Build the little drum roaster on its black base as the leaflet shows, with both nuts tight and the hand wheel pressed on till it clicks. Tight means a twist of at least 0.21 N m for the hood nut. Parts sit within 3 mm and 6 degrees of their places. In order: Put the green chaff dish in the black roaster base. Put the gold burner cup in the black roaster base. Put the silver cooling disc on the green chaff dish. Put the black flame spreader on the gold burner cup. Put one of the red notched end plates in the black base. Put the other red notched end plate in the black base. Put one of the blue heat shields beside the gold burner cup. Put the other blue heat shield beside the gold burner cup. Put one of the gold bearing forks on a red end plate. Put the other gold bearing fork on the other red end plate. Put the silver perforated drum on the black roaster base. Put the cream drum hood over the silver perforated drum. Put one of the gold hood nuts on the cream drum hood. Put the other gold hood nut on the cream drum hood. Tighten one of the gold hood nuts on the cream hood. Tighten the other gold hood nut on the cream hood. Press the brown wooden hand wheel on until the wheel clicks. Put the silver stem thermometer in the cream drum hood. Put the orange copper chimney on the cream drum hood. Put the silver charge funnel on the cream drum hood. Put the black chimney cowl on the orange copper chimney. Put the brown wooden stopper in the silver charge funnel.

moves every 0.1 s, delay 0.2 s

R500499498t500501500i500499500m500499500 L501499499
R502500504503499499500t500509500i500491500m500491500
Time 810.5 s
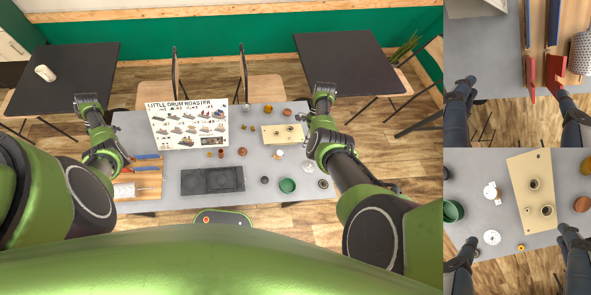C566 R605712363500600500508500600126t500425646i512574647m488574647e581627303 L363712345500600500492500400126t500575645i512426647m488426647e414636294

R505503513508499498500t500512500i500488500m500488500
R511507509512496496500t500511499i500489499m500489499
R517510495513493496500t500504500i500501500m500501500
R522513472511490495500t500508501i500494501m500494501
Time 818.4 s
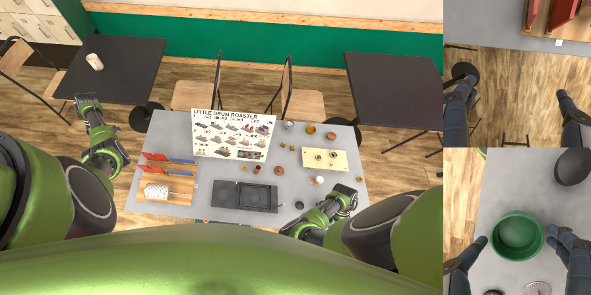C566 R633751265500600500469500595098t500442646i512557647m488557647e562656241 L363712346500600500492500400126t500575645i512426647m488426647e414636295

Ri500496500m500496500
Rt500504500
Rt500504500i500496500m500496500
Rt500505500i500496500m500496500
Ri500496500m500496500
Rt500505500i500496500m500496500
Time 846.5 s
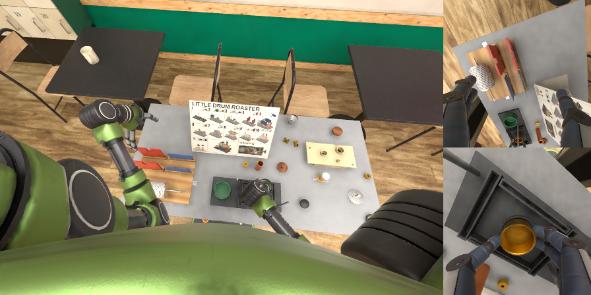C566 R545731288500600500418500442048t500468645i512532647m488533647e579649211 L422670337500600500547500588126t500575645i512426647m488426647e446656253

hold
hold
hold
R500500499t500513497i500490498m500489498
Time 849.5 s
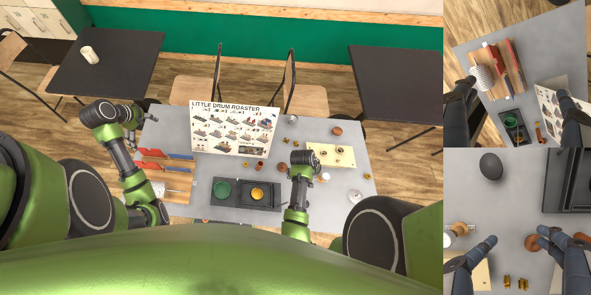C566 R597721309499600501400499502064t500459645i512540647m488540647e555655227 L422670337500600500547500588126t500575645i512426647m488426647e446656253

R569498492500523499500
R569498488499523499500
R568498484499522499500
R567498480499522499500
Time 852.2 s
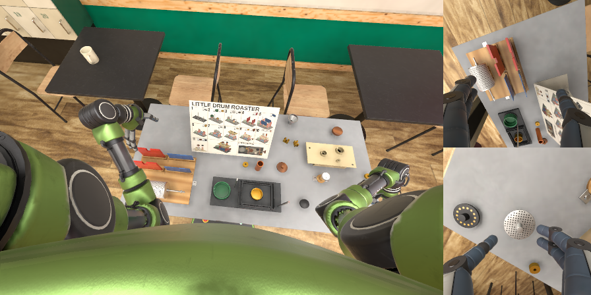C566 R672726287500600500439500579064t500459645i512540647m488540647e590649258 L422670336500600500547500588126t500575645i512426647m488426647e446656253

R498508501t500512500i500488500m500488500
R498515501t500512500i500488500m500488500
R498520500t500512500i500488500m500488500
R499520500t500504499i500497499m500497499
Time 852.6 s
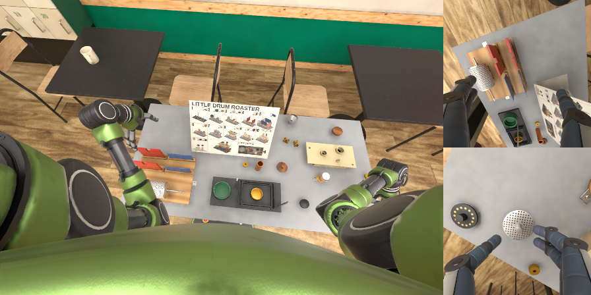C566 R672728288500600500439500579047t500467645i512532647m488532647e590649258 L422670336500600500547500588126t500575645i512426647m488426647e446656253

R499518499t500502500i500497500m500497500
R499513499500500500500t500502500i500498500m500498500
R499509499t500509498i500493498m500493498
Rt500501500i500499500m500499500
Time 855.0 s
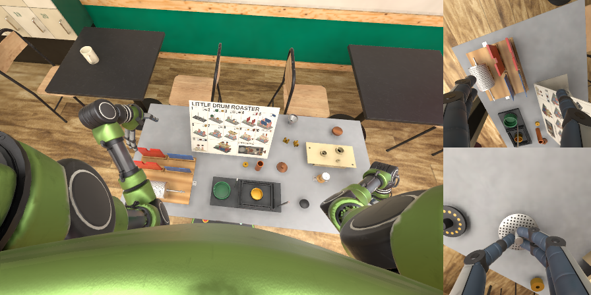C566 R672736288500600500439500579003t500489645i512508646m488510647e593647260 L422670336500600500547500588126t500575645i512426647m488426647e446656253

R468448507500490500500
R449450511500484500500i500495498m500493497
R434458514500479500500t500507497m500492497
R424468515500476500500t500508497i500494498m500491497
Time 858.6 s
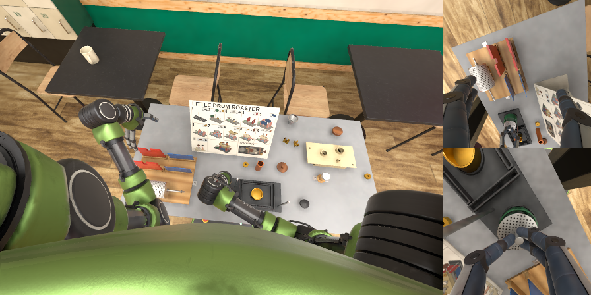C566 R502720292500600500442500418002t500490645i512507646m488509647e567656235 L422670337500600500547500588126t500575645i512426647m488426647e446656253

hold
hold
hold
hold
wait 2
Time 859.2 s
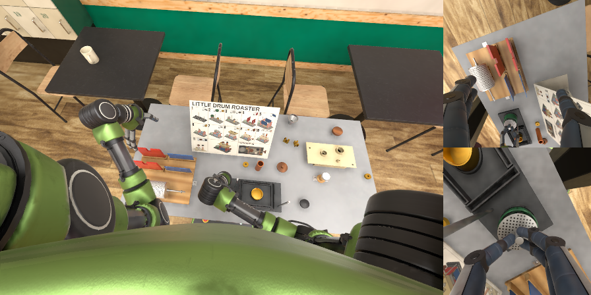C566 R502721292500600500442500418002t500490645i512507646m488509647e567656235 L422670337500600500547500588126t500575645i512426647m488426647e446656253

hold
R501500499
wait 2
R502501499499500501500
R502502499497500503500
R503504499496500504500
R502505500497500504500
R502505499498500503500
R501503499
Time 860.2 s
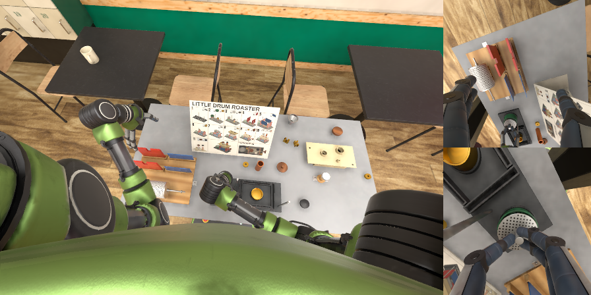C566 R503722292498600497443496418002t500490645i512507646m488509647e567656234 L422670337500600500547500588126t500575645i512426647m488426647e446656253

R501503499
R500504499
R500505499i500496498m500490495
R500506499
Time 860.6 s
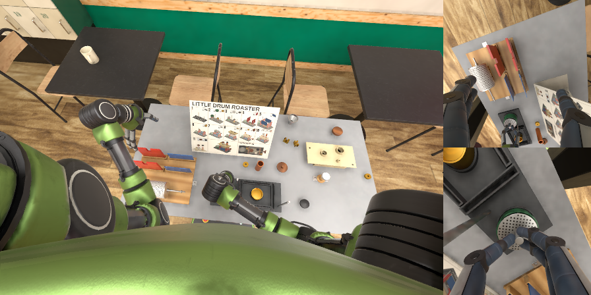C566 R503724292495600495443493418002t500490645i512507646m488509647e568656234 L422670337500600500547500588126t500575645i512426647m488426647e446656253

R501507499
R501507499
R501507499
R500506499
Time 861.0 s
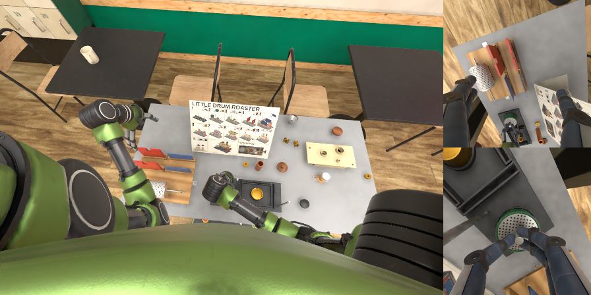C566 R503726292495600495443493418001t500490645i512508646m488509647e567656234 L422670337500600500547500588126t500575645i512426647m488426647e446656253

R500505499
R500503499
R501502499
hold
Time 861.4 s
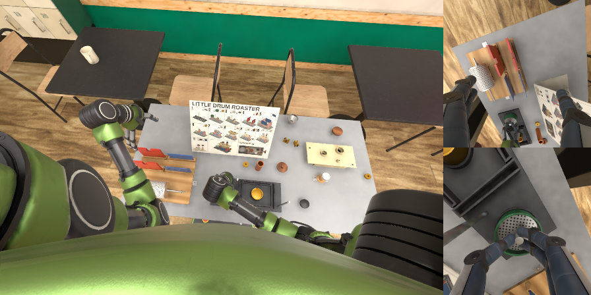C566 R503728292495600495443493418001t500490645i512508646m488509647e567656234 L422670337500600500547500588126t500575645i512426647m488426647e446656253

hold
hold
hold
Rt500506498i500497499m500493497
Rt500502499i500499500m500498499
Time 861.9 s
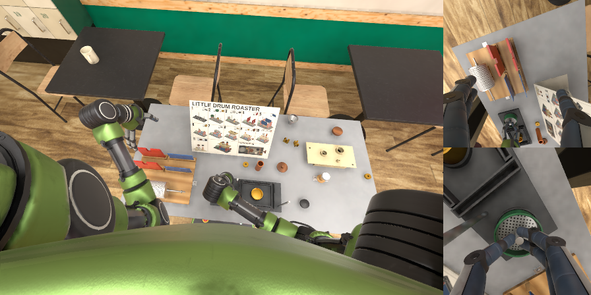C566 R503729292495600495443493418002t500489645i512508646m488510647e567656234 L422670337500600500547500588126t500575645i512426647m488426647e446656253

Rt500499500i500501500m500501500
Rt500498500i500502500m500502500
Rt500497500i500503500m500503500
Rt500496500i500505500m500504500
R500500499t500493500i500510500m500508500
Ri500510500m500508499
R500500499i500506500m500505499
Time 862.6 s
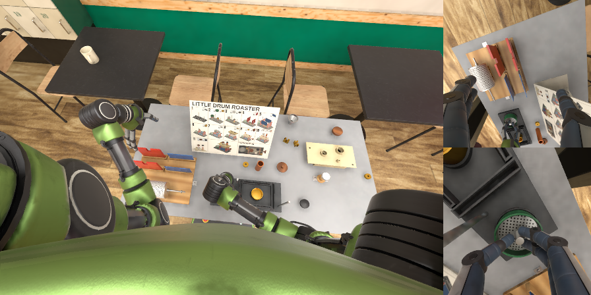C566 R503729292495600495443493418009t500486645i512511646m488513647e567656234 L422670337500600500547500588126t500575645i512426647m488426647e446656253

Rt500498500i500502500m500501500
hold
hold
R501484499t500496500i500503500m500503500
R501466499
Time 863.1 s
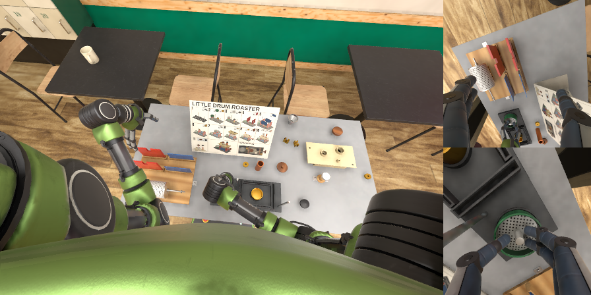C566 R503729292495600495443493418022t500480645i512520646m488519646e567656234 L422670337500600500547500588126t500575645i512426647m488426647e446656253

R501448499
R501437498
R501431498
R501428499
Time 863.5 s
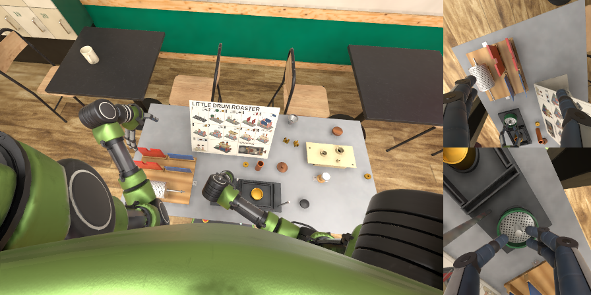C566 R503720292495600495443493418028t500477645i512522646m488522646e568655234 L422670337500600500547500588126t500575645i512426647m488426647e446656253

R504428501500501500500
R510432504501503500500
R527448509501508500500
R545467512501514500500
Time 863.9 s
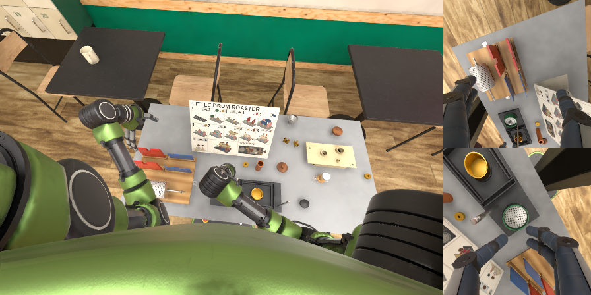C566 R503697292494600496443493418029t500476645i512522646m488522646e567656234 L422670337500600500547500588126t500575645i512426647m488426647e446656253

R561487512500519499500
R568501509499522499500
R571510506499523498500
R572513505500523498500
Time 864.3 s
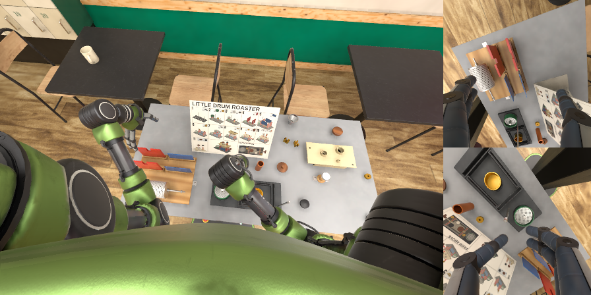C566 R515684296493600497433494426029t500476645i512522646m488522646e569655231 L422670337500600500547500588126t500575645i512426647m488426647e447656253

R572515505500523498500
R572515504501523498500
R572515503501523498500
R572515500500523498500
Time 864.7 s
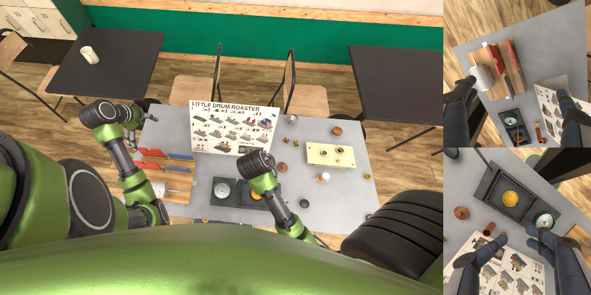C566 R538687299494600497416493446029t500476645i512522646m488522646e570653220 L422670337500600500547500588126t500575645i512426647m488426647e446656253

R572515498500523498500
R572515497500523498500
R572515495500523498500
R572515493500523498500
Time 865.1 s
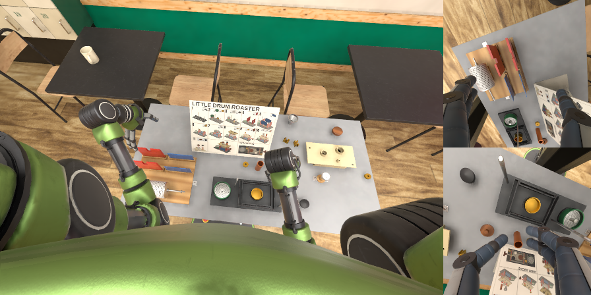C566 R562692301494600499405494470029t500476645i512522646m488522646e563652213 L422670337500600500547500588126t500575645i512426647m488426647e446656253

R572515490500523497500
R571515488500523497500
R571515485500522497500
R571515484500522498500
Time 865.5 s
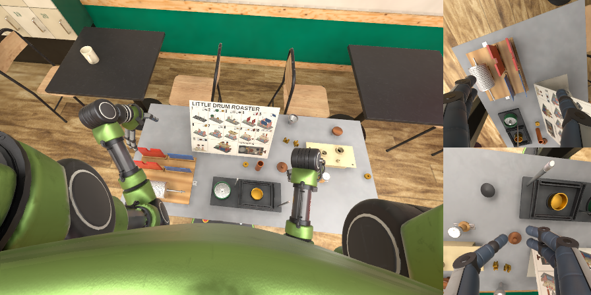C566 R585697300495600500400495496029t500476645i512522646m488522646e554653215 L422670337500600500547500588126t500575645i512426647m488426647e446656253

R570516481500523498500
R570515479500523498500
R569515477499523498500
R569515475499523498500
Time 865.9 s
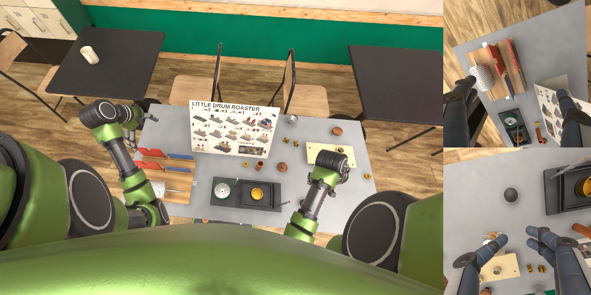C566 R608702295496600501402496521029t500476645i512522646m488522646e550654224 L422670337500600500547500588126t500575645i512426647m488426647e446656253

R568515473499523498500
R567515471499523498500
R566514469499523498500
R565514467499523499500
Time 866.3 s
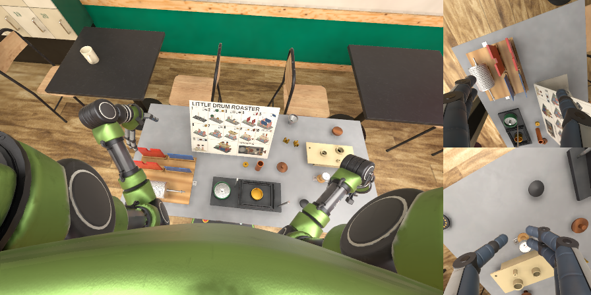C566 R631707288497600502411497545029t500476645i512522646m488522646e554656235 L422670337500600500547500588126t500575645i512426647m488426647e446656253

R564514465499523499500
R563514464499523499500
R562514462499522498500
R561515461498522498500
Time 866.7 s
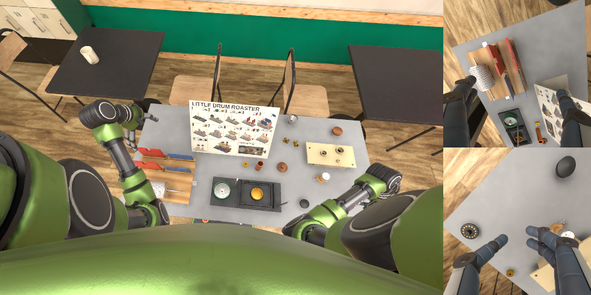C566 R652712278498600502426497567029t500476645i512522646m488522646e566656244 L422670337500600500547500588126t500575645i512426647m488426647e446656253

R558517460498522499500
R553520462499521499500
R539525470499516499500
R523527481
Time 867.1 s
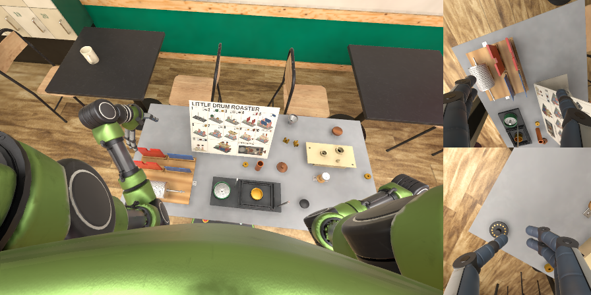C566 R672717266499600501445499583029t500476645i512522646m488522646e583652249 L422670337500600500547500588126t500575645i512426647m488426647e446656253

R510520491
R503510496500502499500
hold
hold
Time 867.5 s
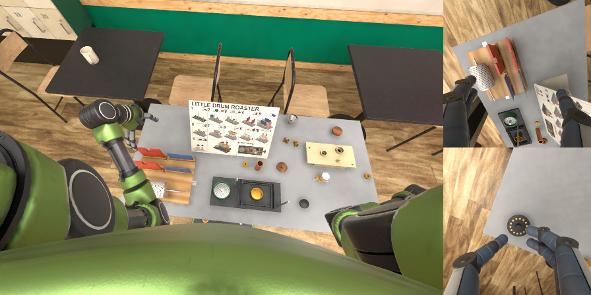C566 R682725259499600500457500590029t500476645i512522646m488522646e595648251 L422670337500600500547500588126t500575645i512426647m488426647e445656253

hold
hold
hold
hold
R499499500
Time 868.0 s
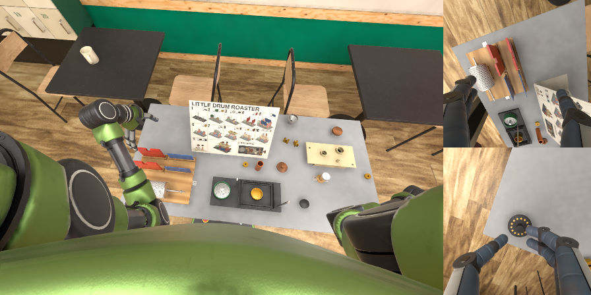C566 R683726259500600500458500591029t500476645i512522646m488522646e595648251 L422670337500600500547500588126t500575645i512426647m488426647e446656253

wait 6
R498506500500497500500
R498513501500495500500
R498520501
R499521500
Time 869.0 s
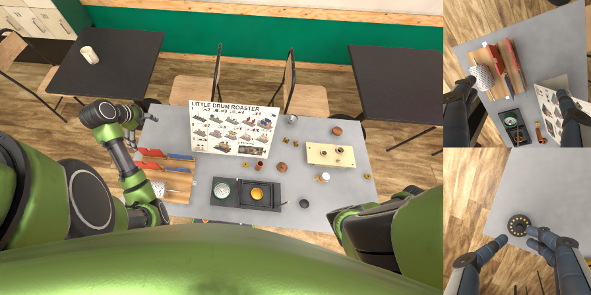C566 R683726259500600500457500590029t500476645i512522646m488522646e595648251 L422670337500600500547500588126t500575645i512426647m488426647e446656253

R499519500
R499514500
hold
R499503499
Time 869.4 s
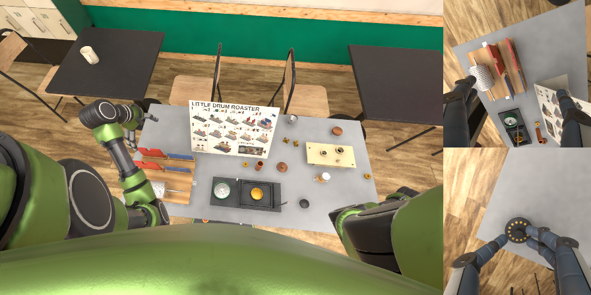C566 R683733259500600500454500589029t500476645i512522646m488522646e597647251 L422670337500600500547500588126t500575645i512426647m488426647e446656253

hold
hold
hold
Rt500503500i500496500m500496500
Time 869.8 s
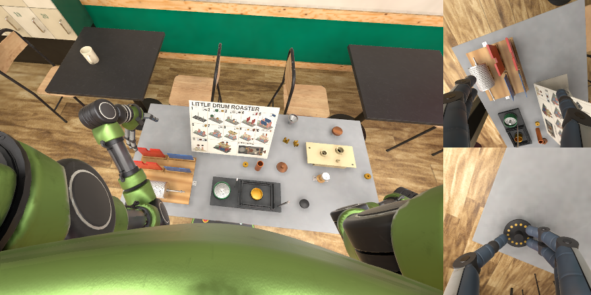C566 R682735259500600500454500589029t500476645i512522646m488522646e598646252 L422670337500600500547500588126t500575645i512426647m488426647e446656253

Rt500504500i500495500m500495500
Rt500504500
Rt500504500i500495500m500495500
Rt500504500i500495500m500495500
Rt500504500i500495500m500495500
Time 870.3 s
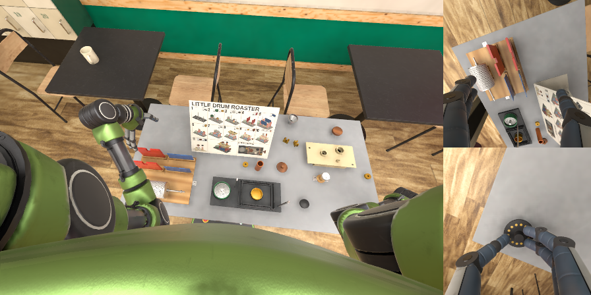C566 R682736259500600500454500589021t500480645i512518646m488518646e598646252 L422670337500600500547500588126t500575645i512426647m488426647e446656253

Rt500504500i500495500m500495500
Rt500504500i500495500m500495500
Rt500504500i500495500m500495500
Rt500499500i500495500m500499500
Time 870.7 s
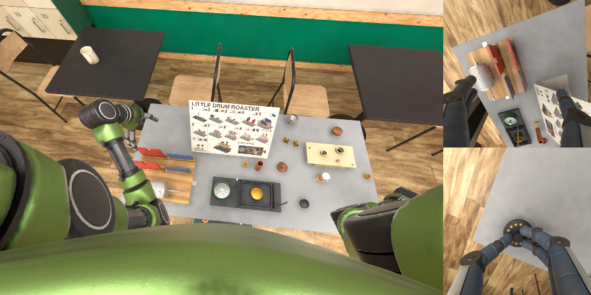C566 R682735259500600500454500589010t500485645i512512647m488512647e598646252 L422670337500600500547500588126t500575645i512426647m488426647e446656253

Rt500502499i500498499m500498499
Rt500506498i500497498m500496498
Rt500508497i500497498m500495498
Ri500496498m500495498
R499496500i500495498m500494498
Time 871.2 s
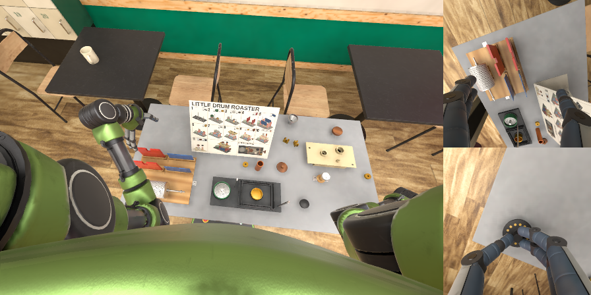C566 R682736259500600500454500589006t500487645i512510646m488510647e598646252 L422670337500600500547500588126t500575645i512426647m488426647e446656253

R496485502500498500500
R491474507500496500500t500506498
R477471519500490500500
R463475531500484500500
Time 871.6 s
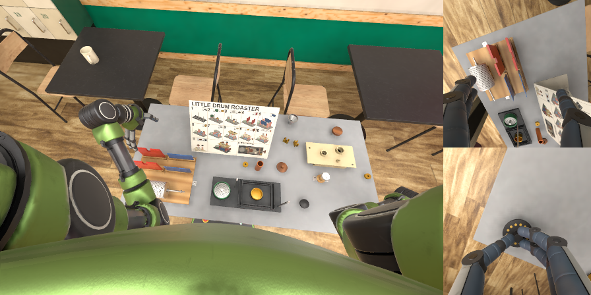C566 R682733260500600500453500588005t500487645i512509646m488510647e597647252 L422670337500600500547500588126t500575645i512426647m488426647e446656253

R452482539500480500500t500507497i500494498m500493497
R447487542500478500500
R444490541500477500500
R443491539500477500500
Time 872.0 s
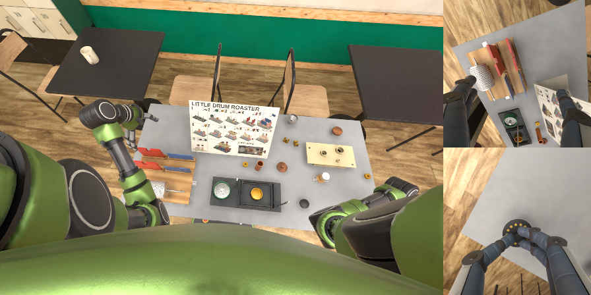C566 R671726270500600500438500579005t500488645i512509646m488510647e584652250 L422670337500600500547500588126t500575645i512426647m488426647e446656253

R441491536501477501500
R440491533501477501500
R438492530501477501500
R437492528500477500500
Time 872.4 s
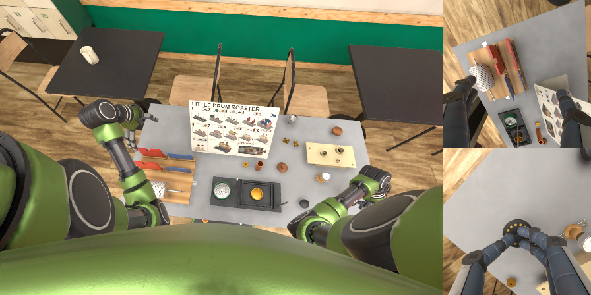C566 R652723283500600499420501560005t500488645i512509646m488510647e568655246 L422670336500600500547500588126t500575645i512426647m488426647e446656253

R436492525500477500500
R435491522500477501500
R433491518501477501500
R432492515501477501500
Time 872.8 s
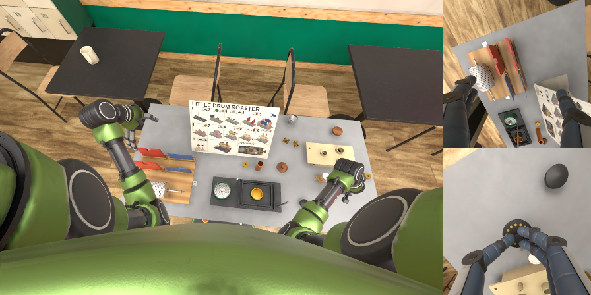C566 R631720292501600499407501537005t500488645i512509646m488510647e557656238 L422670336500600500547500588126t500575645i512426647m488426647e446656253

R432492511501477501500
R432492508501477501500
R431492504501477501500
R431492501500477501500
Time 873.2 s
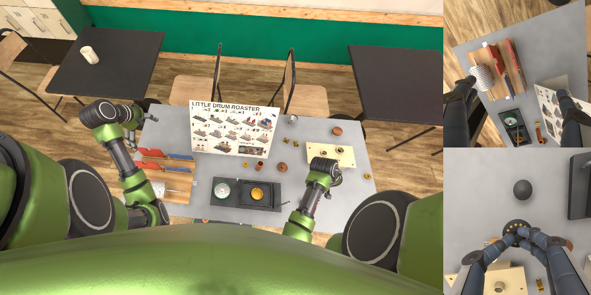C566 R609717297501600499401501512005t500488645i512509646m488510647e550655225 L422670337500600500547500588126t500575645i512426647m488426647e446656253

R431492498500477501500
R431492495500477501500
R431492491500477502500
R431492488500477502500
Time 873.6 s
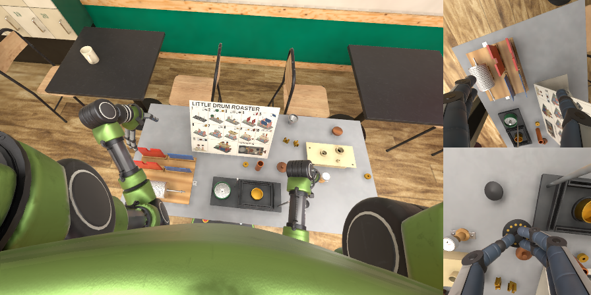C566 R586714297502600499401501485005t500488644i512509646m488510647e553652212 L422670337500600500547500588126t500575645i512426647m488426647e446656253

R432493485500477502500
R433496483500477501500
R438507482500479501500
R445518482500481501500
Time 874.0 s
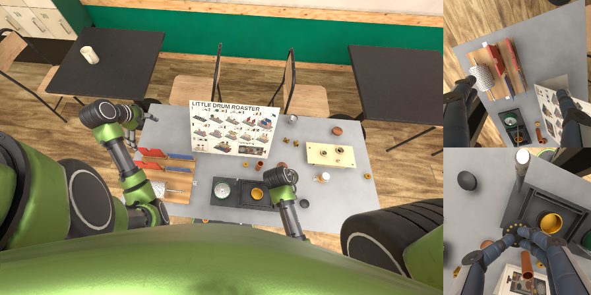C566 R560712293501600499410501457005t500488644i512509646m488510647e570648204 L422670337500600500547500588126t500575645i512426647m488426647e446656253

R461527487500487502500
R478529492500492502500
R490521496
R496511498
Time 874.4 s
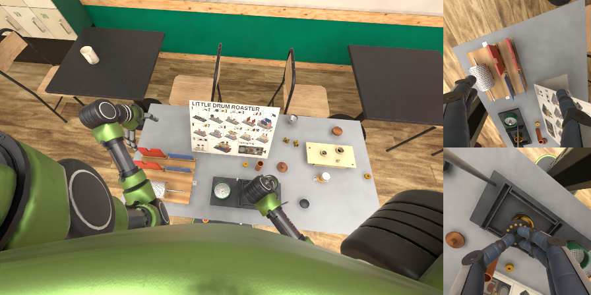C566 R547717288501600500418501443005t500488644i512509646m488510647e580648208 L422670337500600500547500588126t500575645i512426647m488426647e446656253

hold
hold
hold
hold
